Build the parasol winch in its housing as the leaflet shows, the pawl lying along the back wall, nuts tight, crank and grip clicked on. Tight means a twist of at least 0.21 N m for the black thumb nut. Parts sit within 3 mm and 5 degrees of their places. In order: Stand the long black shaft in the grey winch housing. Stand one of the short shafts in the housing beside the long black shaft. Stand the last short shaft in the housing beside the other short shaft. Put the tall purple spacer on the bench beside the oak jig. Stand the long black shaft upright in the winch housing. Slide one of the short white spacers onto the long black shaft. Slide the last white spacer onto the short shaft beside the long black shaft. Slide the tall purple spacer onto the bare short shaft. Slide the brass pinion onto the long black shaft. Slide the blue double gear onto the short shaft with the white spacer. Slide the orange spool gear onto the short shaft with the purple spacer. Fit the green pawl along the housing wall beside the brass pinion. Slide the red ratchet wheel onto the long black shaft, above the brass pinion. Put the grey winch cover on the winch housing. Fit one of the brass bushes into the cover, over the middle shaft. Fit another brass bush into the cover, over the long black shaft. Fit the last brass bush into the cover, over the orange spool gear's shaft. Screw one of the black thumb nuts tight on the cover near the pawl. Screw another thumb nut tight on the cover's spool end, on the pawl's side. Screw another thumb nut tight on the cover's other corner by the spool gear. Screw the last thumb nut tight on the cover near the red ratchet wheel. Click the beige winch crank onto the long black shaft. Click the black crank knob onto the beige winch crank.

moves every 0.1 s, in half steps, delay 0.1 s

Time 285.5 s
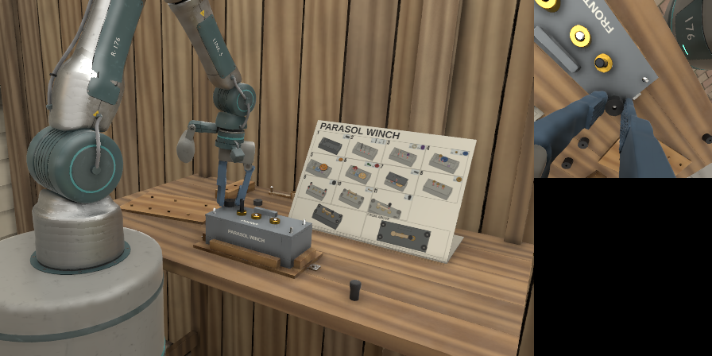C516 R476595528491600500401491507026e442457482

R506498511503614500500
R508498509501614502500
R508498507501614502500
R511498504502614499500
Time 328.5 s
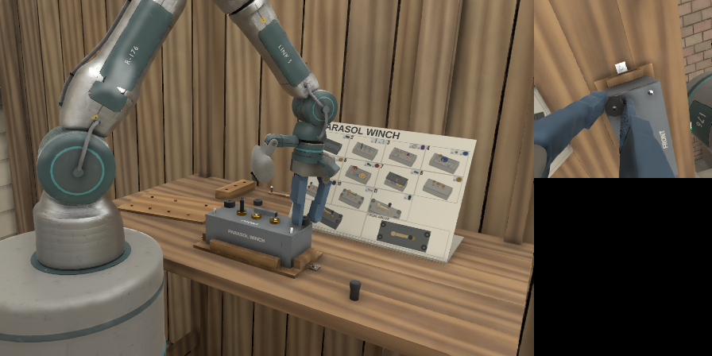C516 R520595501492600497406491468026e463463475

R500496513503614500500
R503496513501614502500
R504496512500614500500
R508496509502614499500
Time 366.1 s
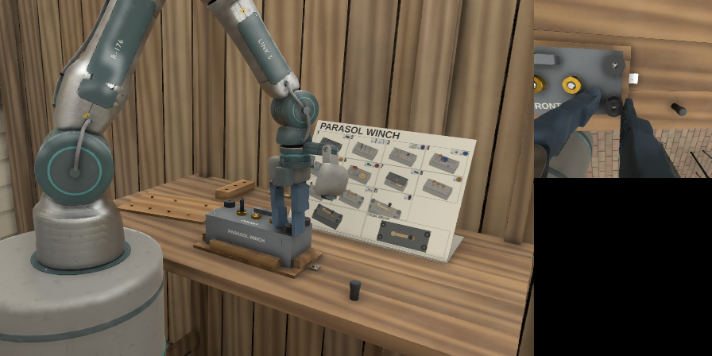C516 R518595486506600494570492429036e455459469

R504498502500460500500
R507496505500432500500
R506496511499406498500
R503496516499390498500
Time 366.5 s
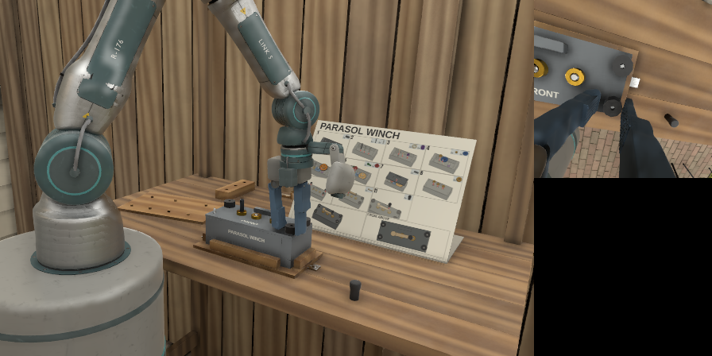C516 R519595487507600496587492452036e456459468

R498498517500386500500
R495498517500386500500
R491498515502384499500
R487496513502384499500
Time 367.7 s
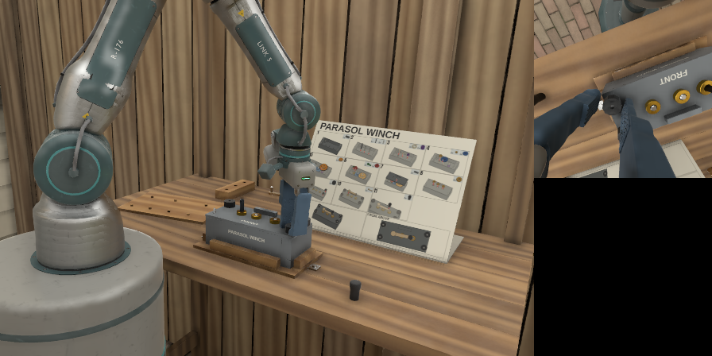C516 R513595493496600508453492588036e456459468

R487498484498386501500
R490498485498386501500
R495498484500384500500
R499498483499384498500
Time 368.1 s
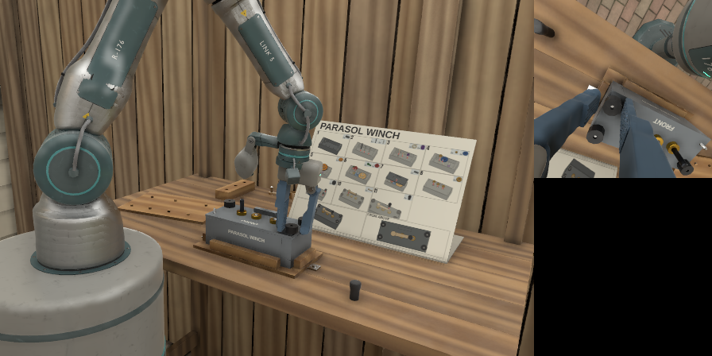C516 R511595490491600502403491522036e457459468

R502498483499386498500
R504498486499386498500
R507498487499386498500
R511496488497386500500
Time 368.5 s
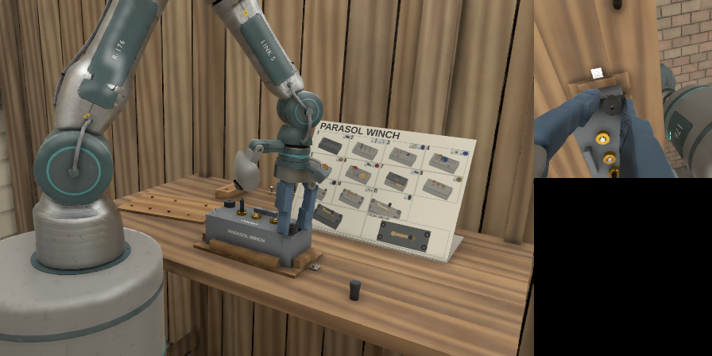C516 R512595486493600495421492439036e457459468

R514496492497386500500
R513498497499398498500
R508498501499418498500
R503498503500448500486
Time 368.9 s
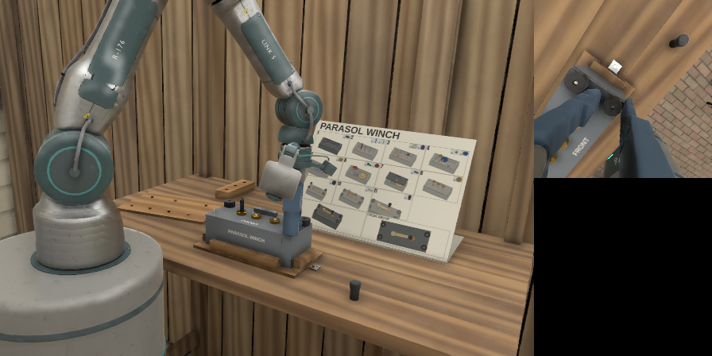C516 R515595485499600491491491401036e456459469

R500498503500478500500
hold
hold
hold
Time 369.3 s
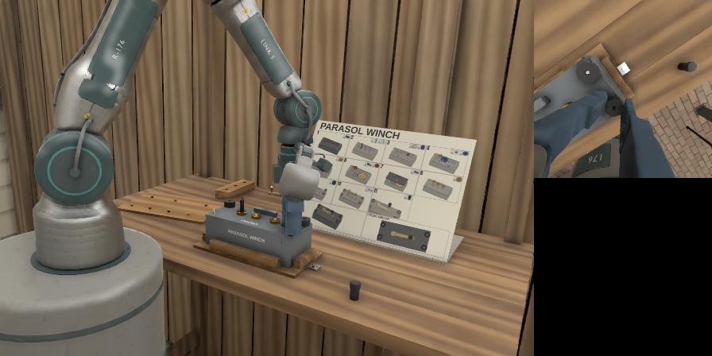C516 R516595485501600491515491402026e456459469

hold
R497498500502514499495
R493498501502540499500
R490498500500568500500
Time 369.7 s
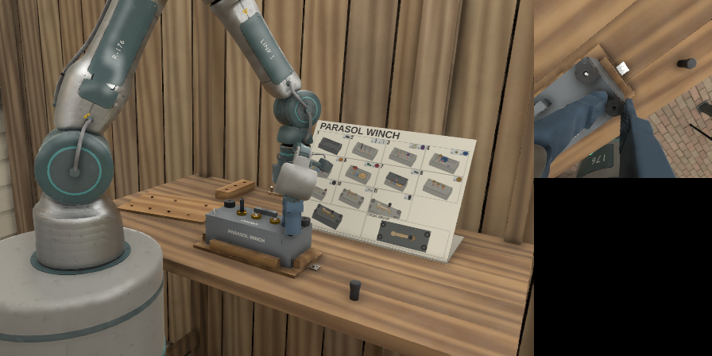C516 R516595485501600492507492401026e456459469

R487498503500594500500
R487498506500610500500
R486498508501614502500
R489498512501614502500
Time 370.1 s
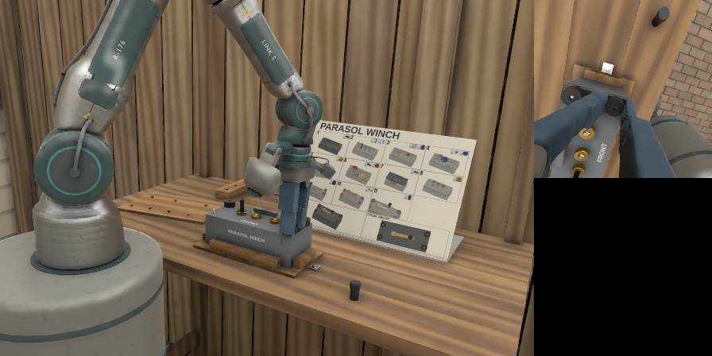C516 R513595486495600493440491421026e457459469

R492496512501614502500
R493498513503614500500
R496498514502616499500
R498496514500616500500
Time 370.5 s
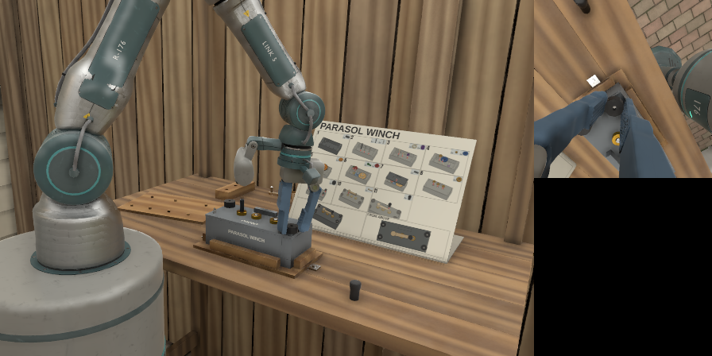C516 R512595489491600499401491494026e458459469

R503496513501614502500
R504496512503614500500
R506496511502614499500
R509496508502614499500
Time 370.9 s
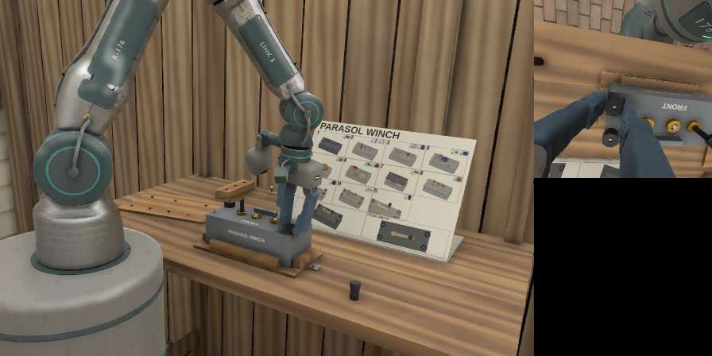C516 R513595491494600506431491572026e457459468

R509496505502614499500
R513496503502614499500
R511496501502614499500
R510496497502614499500
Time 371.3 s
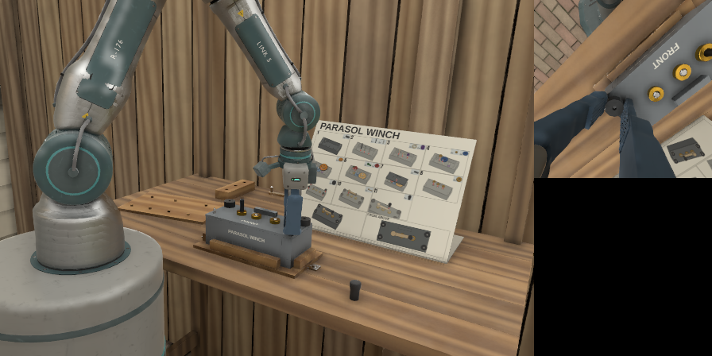C516 R516595492501600508510492599026e456459467

R511496494502614499500
R508496491502614499500
R507496489502616499500
R504496489502616499500
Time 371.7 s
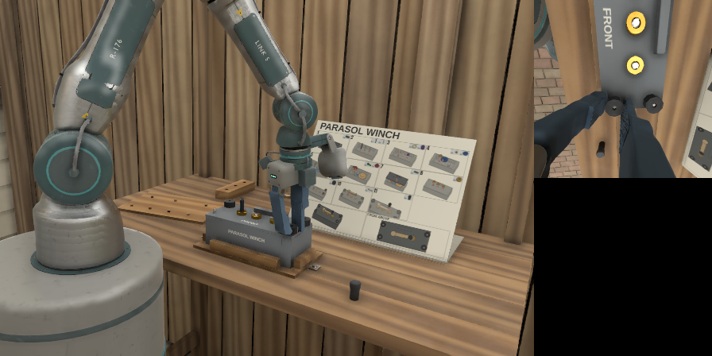C516 R518595491507600505582492557026e455458468

R500496487502614499500
R497496487500614500500
R494496487500616500500
R493496488500604500500
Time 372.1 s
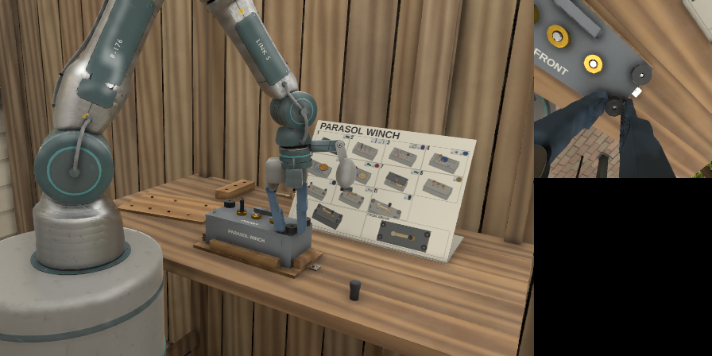C516 R519595488508600498596491475026e455458468

R494496492500582500500
R493496495500554500500
R496496498500524500500
hold
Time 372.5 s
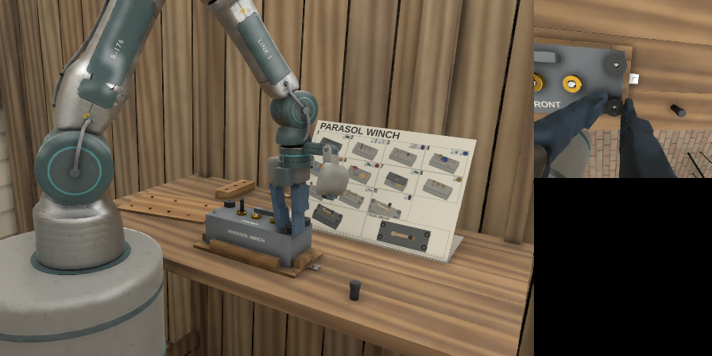C516 R518595486506600494571491430026e455459469

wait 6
R498494501500500500510
hold
hold
hold
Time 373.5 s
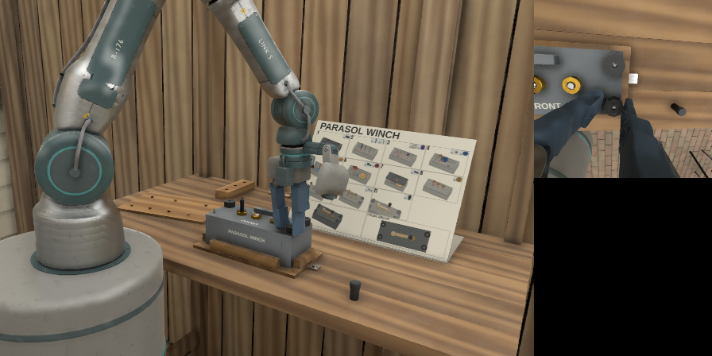C516 R518595487506600494570491429036e455459469

R497498500500486500500
R503498500500462500500
R507498505500432500500
R506498511500406500500
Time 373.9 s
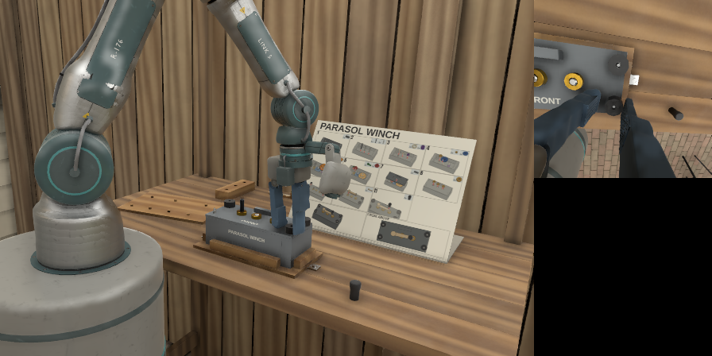C516 R518595487507600495579491439036e455458469

R501498514500390500500
R498496517500384500500
R495496517502384499500
R493498516502386499500
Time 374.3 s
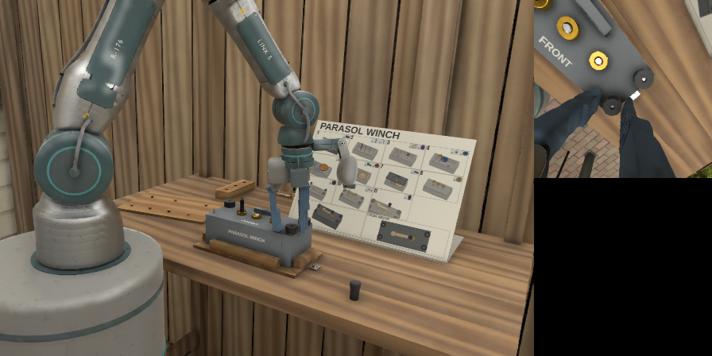C516 R520595490508600501599492512036e455459468

R487498513502386499500
R484498513500386500500
R483496508500386500500
R482498507500384500500
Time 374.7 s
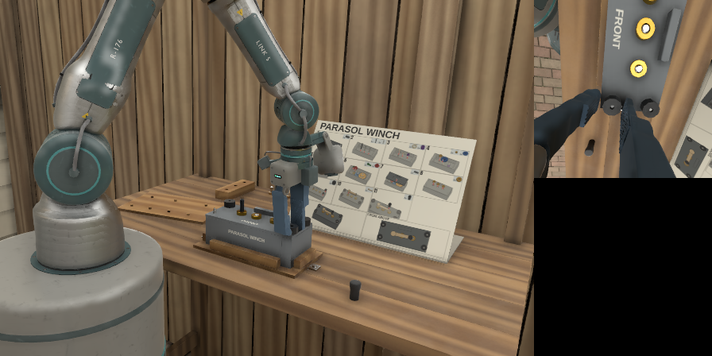C516 R518595493504600507556492583036e456458468

R480498501500384500500
R480498498500386500500
R481498495500386500500
R482498491500384500500
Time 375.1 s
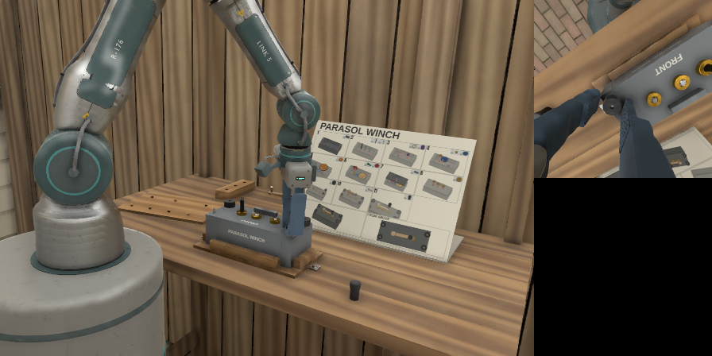C516 R514595493498600508473492596036e456459468

R484498487500384500500
R489498486500386500500
R490498485500386500500
R495498484497386500500
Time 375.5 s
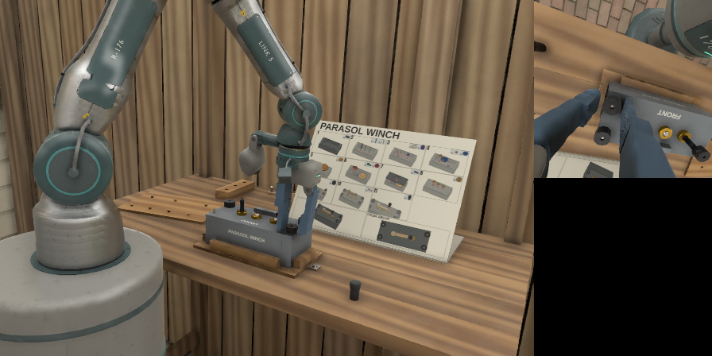C516 R511595491492600504409491541036e457459468

R498498481497386500500
R502498483500386500500
R506498485500386500500
R508496488499386498500
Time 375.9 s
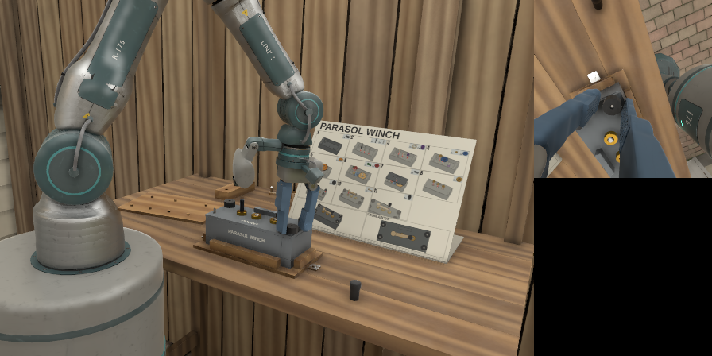C516 R511595487492600497410491458036e457459468

R510496490499386498500
R511498491499386498500
R512498496499398498500
R510498502499418498500
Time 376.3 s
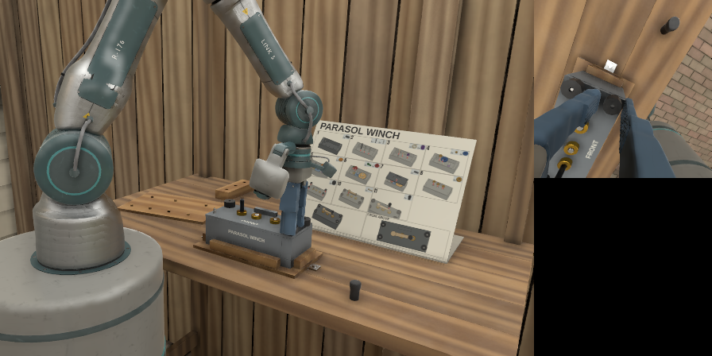C516 R514595485497600492473492404036e456459469

R505498503499446498486
R501498502499476498500
hold
hold
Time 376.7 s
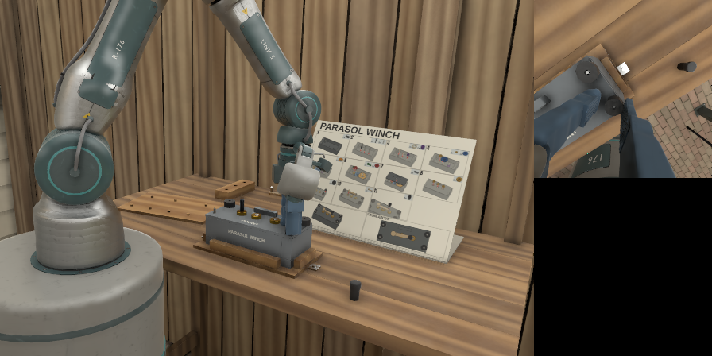C516 R516595485501600491516491402032e456459469

hold
hold
R496496501500516500495
R493496501502540499500
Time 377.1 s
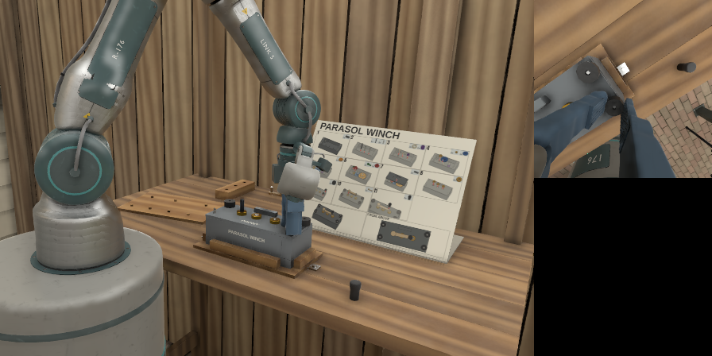C516 R516595485501600491514491401026e456459469

R488498502503568500500
R485496504501594502500
R485496507501610502500
R486496508500614500500
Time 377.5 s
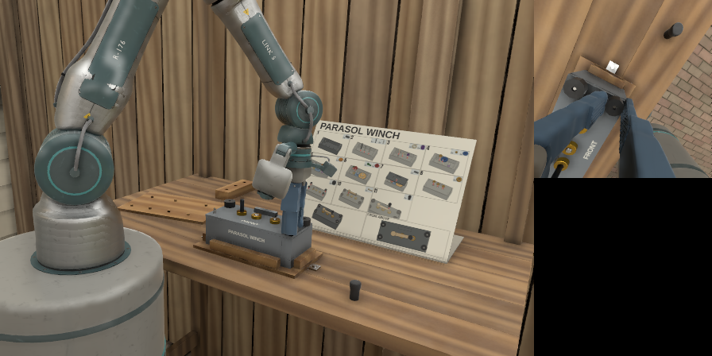C516 R514595486496600492458491410026e457459469

R488496510501614502500
R490496513503614500500
R493498513502614499500
R496496514500614500500
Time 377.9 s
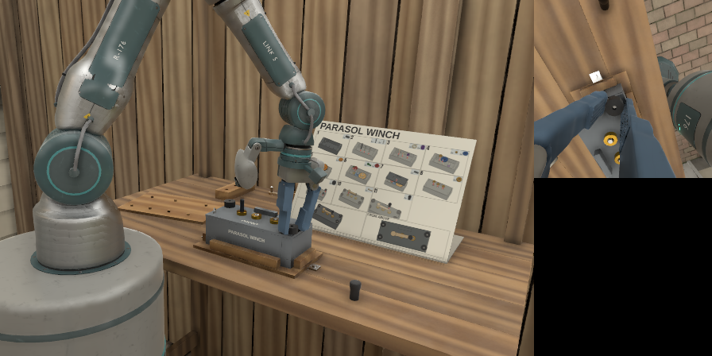C516 R512595488492600497404491473026e457459469

R498496514503614500500
R501496514503614500500
R503496513502614499500
R506496511500614500500
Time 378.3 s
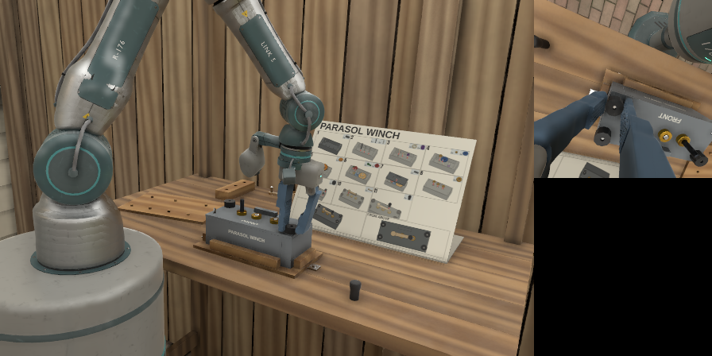C516 R512595491493600505417491555026e457459468

R509496508501614502500
R511496507502616499500
R511496504502616499500
R510496500502614499500
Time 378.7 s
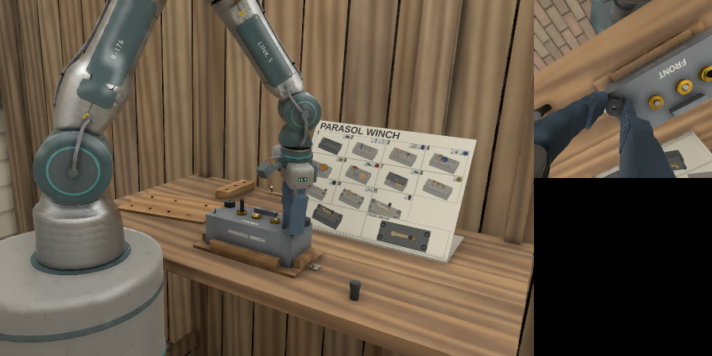C516 R515595492499600508489492599026e456459468

R510496497502614499500
R511496494502614499500
R508496491502614499500
R505496491500614500500
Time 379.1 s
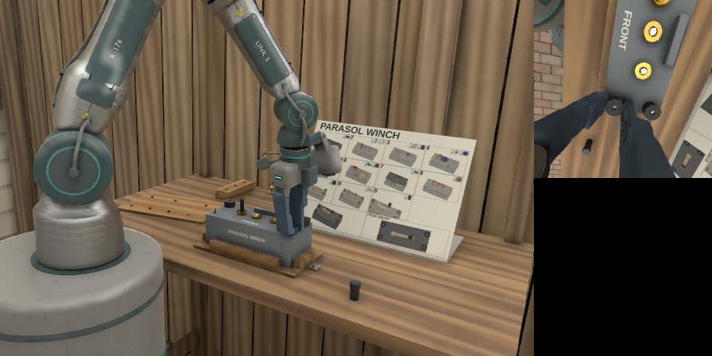C516 R518595492506600506568492573026e455458467

R503496487500614500500
R500496487500614500500
R497496487500616500500
R494496487500616500500
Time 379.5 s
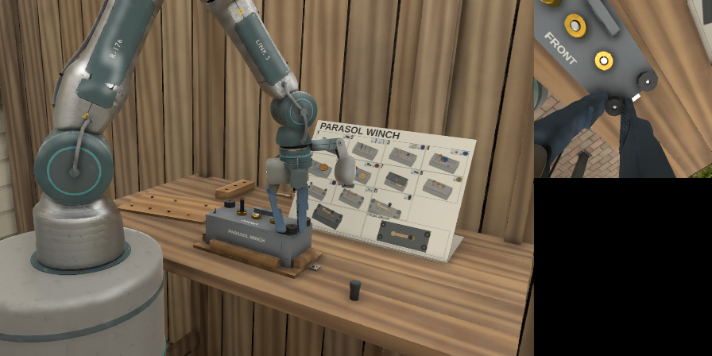C516 R519595489508600500600492497026e455458468

R493496488500604500500
R491496492500582500500
R493496495500554500500
R496496498500524500500
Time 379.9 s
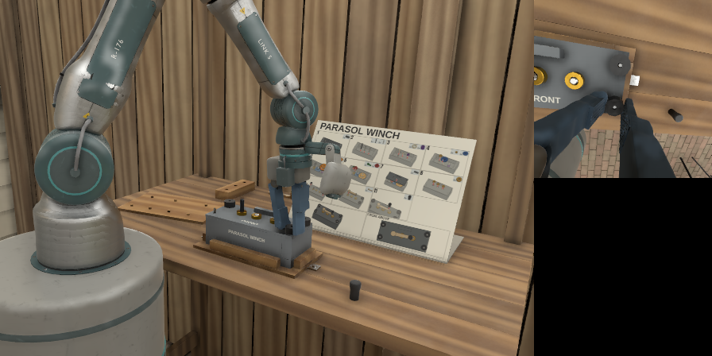C516 R518595487506600494574491433026e455459469

hold
hold
R497496500500500500510
hold
hold
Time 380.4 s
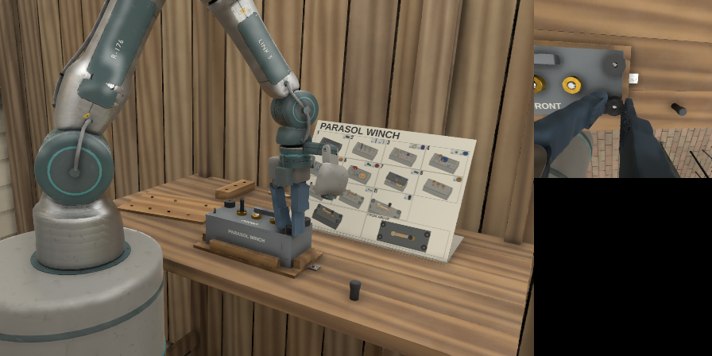C516 R518595486506600494570491429026e455459469

hold
R497498500500496500500
R501498502500474500500
R505498503500448500500
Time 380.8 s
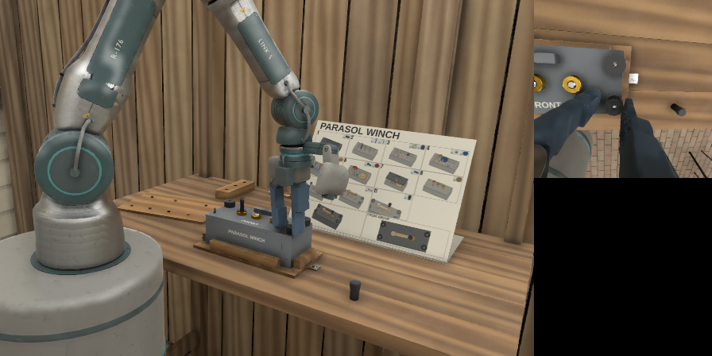C516 R518595486506600494573491432036e455459469

R508496507500420500500
R504496512500400500500
R500498516502392499500
R495498517502390499500
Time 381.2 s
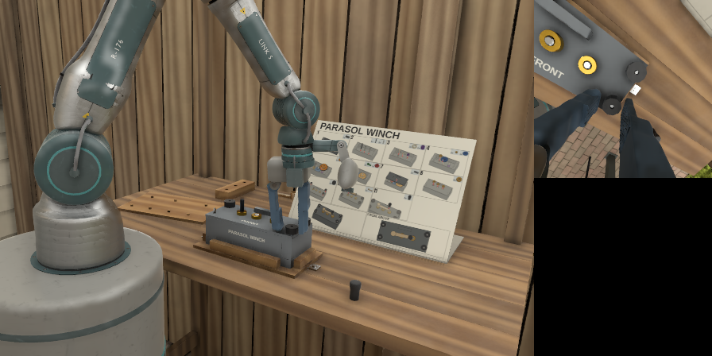C516 R520595489508600499599492488036e456459468

R494496515499390498500
R491496515499390498500
R488498514500390500500
R486498511501390502500
